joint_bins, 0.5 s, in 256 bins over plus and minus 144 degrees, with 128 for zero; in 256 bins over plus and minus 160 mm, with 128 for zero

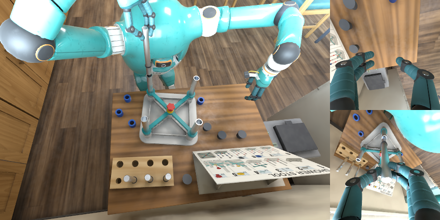R joints 157 70 -38 126 143 -107 -8, 228 -122 445, 27 18 -94, -51 86 2, 12, tips 0 -14 144, 12 14 146, -12 14 146. L joints 114 93 -66 116 -75 95 -158, 460 300 198, -1 1 -100, -87 49 1, 49, tips 0 34 145, 12 -32 146, -12 -32 146. Torso joints 312. Base. Camera 669 -243 787, -40 20 -89, 38 92 4

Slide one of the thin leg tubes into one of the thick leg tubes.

128 128 128 128 128 129 129 0 128 128 128 128 128 128 128 128 128 128 128 128 128 128 128 128 99 128 128 128 128 128 128 128 128 128 128 128 128 128
